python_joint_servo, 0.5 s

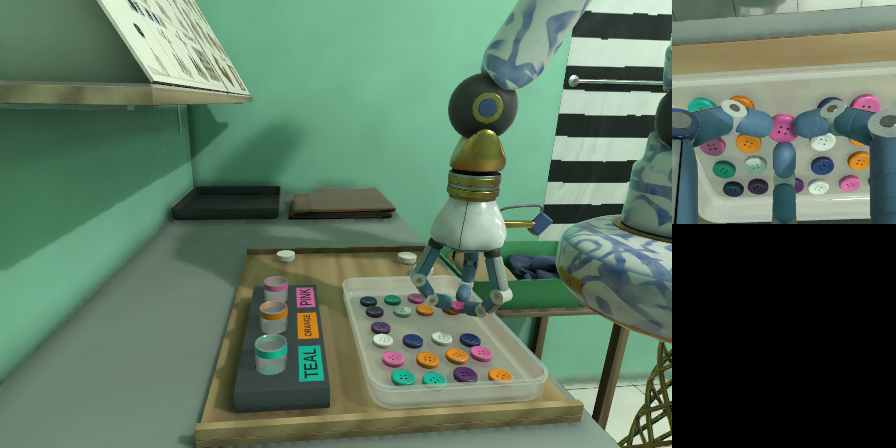R joints -41 31 -28 127 30 29 -72, 406 106 837, 0 0 -100, 46 89 0, 19, tips 0 -18 132, 15 9 132, -15 9 132. Torso joints 524. Base. Camera 570 592 1092, 0 -96 -28, -100 0 2
arm.servo_j([-0.719, 0.537, -0.484, 2.211, 0.517, 0.500, -1.258])
arm.gripper.move(0.019)
arm.move_thumb(0.000, -0.018, 0.132)
arm.move_index(0.015, 0.009, 0.132)
arm.move_middle(-0.015, 0.009, 0.132)
torso.move(0.524)
base.move(0.000, 0.000, 0.000)

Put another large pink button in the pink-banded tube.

arm.servo_j([-0.660, 0.641, -0.576, 1.872, 0.488, 0.771, -1.169])
arm.gripper.move(0.004)
arm.move_thumb(0.000, -0.016, 0.130)
arm.move_index(0.012, 0.007, 0.130)
arm.move_middle(-0.012, 0.007, 0.130)
